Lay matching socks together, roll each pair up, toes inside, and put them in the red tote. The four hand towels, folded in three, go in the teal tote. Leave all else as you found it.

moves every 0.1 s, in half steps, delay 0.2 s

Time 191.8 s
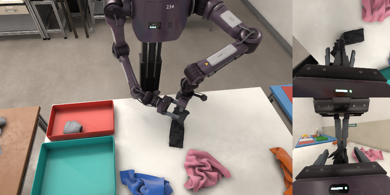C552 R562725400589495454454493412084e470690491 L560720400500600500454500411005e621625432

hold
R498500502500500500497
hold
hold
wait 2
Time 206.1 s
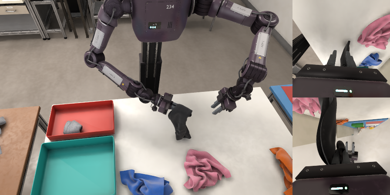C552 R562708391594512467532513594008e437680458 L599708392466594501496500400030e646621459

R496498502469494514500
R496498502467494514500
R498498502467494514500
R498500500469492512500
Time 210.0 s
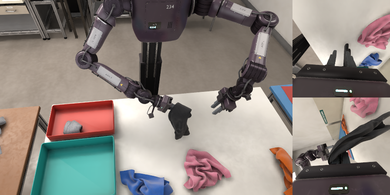C552 R560708390594519472487597521008e431670444 L599708392466594501496500400030e646621459

R498490500479500475500
R498490502477498473500
R498490502477498473500
R498490502477498473500
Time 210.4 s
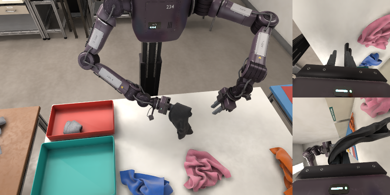C552 R560707390596501472501600509008e433673446 L599708392466594501496500400030e646621459

R496492504477498475500
R496494502473502483500
R496496502470504494500
R496498502468506502500
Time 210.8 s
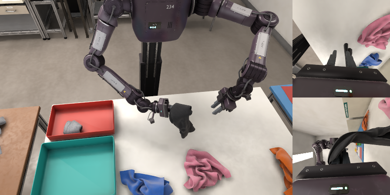C552 R560705390595479476519598491008e439677448 L599708392466594501496500400030e646621459

R496498500466506504500
R496502500466506506500
R496504500466506506500
R496504500466508506500
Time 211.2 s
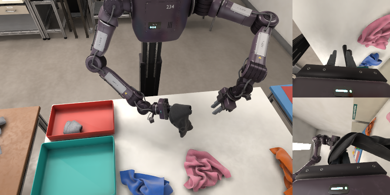C552 R560705390594474478518592466008e441678447 L599708392466594501496500400030e646621459

R496502498466508506500
R496500500466506504500
R496502500466508504500
R496502502466508506500
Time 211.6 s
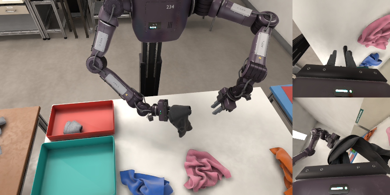C552 R559706389594472480512581443008e443677445 L599708392466594501496500400030e646621459

R496500500466508506500
R496502500466508504500
R496502500466508504500
R496502500466508504500
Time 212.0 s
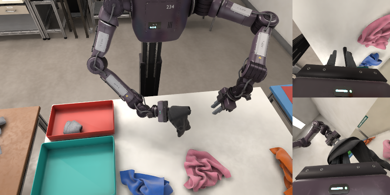C552 R559707389594470481505564424008e444676443 L599708392466594501496500400030e646621459

R496500500466508504500
R496502502466510504500
R496502502468510504500
R496500500466510504500
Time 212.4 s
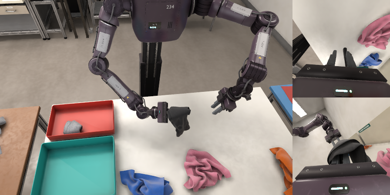C552 R559708388593468483498542409008e446676441 L599708392466594501496500400030e646621459

R496500500466508504500
R496502500466508504500
R496502500468508502500
R496502500474508501500
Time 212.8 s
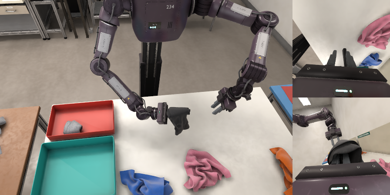C552 R558708388593467485491518402008e448676440 L599708392466594501496500400030e646621459

R496500502482506501500
R498498502490502501500
R498498502
hold
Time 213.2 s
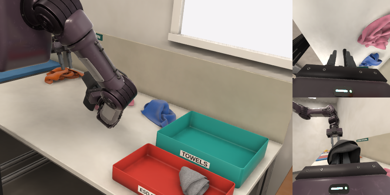C523 R447629591444465575580501560008e486596479 L415627618523594475573500568030e334541604

hold
hold
hold
hold
